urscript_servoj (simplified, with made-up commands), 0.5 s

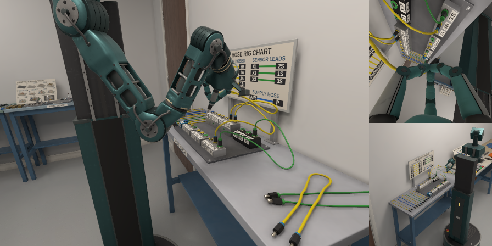R joints -60 24 127 50 -108 -153, 103 373 1103, -66 8 -75, -11 -99 0, 2, tips 0 -10 151, 6 3 150, -10 5 151. Torso joints 729. Base. Camera 702 66 1230, -91 30 -30, 33 94 -6
servoj([-1.0410, 0.4166, 2.2099, 0.8659, -1.8853, -2.6741])
rq_move(252)
set_thumb([0.000, -0.010, 0.151])
set_index([0.006, 0.003, 0.150])
set_middle([-0.010, 0.005, 0.151])
set_torso([0.729])
set_base([0.000, 0.000, 0.0000])

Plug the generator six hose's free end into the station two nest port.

servoj([-1.4158, 0.2676, 2.4190, 0.5915, -1.6981, -2.6278])
rq_move(255)
set_thumb([0.000, -0.004, 0.149])
set_index([0.002, 0.001, 0.148])
set_middle([-0.001, 0.001, 0.147])
set_base([0.000, 0.000, -0.0002])
